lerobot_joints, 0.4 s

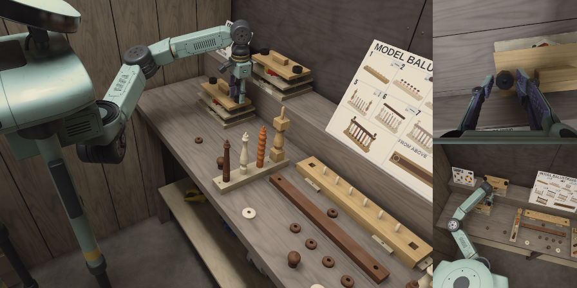R joints -55 104 77 83 77 104 155, 769 111 120, 0 0 -100, 12 99 0, 44. Torso joints 619. Base. Camera 113 -821 763, 41 68 -61, 86 -51 0
{"j1.pos": -54.6, "j2.pos": 103.8, "j3.pos": 77.1, "j4.pos": 82.9, "j5.pos": 77.5, "j6.pos": 104.3, "j7.pos": 155.4, "grip.pos": 37, "t1.pos": 618.6, "forward.pos": 0.0, "left.pos": 0.0, "turn_left.pos": 0.0}

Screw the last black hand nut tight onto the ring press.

{"j1.pos": -55.1, "j2.pos": 106.2, "j3.pos": 79.8, "j4.pos": 82.9, "j5.pos": 74.8, "j6.pos": 101.8, "j7.pos": 111.4, "grip.pos": 37, "t1.pos": 618.6, "forward.pos": -0.2, "left.pos": -0.2, "turn_left.pos": 0.0}
